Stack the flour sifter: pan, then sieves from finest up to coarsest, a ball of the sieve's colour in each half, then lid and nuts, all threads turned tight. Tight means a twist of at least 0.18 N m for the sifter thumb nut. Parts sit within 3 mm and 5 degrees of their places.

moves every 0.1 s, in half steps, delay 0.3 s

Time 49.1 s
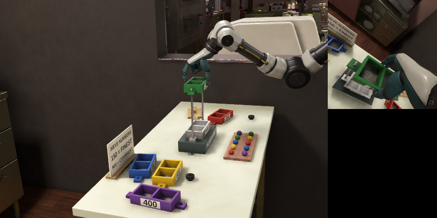C517 R529586608500600499406500533066t514506624i524587625m506587625r490543556l478542551e621577594

hold
R502504498
R502528498
R503558497
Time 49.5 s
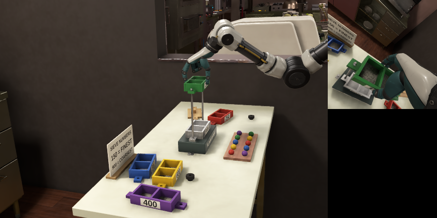C517 R529585608499600499406500533066t514506624i524587625m506587625r490543556l478542551e621577594

R503584497
R502598498
R502604498
R504602499
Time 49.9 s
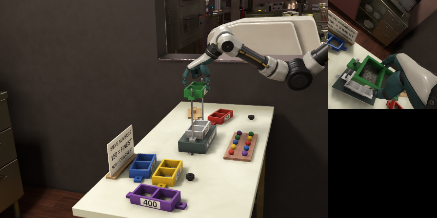C517 R529596608500600499406500533066t514506624i524587625m506587625r490543556l478542551e625581593

R504594499
R503580497
R502554498
R502526498
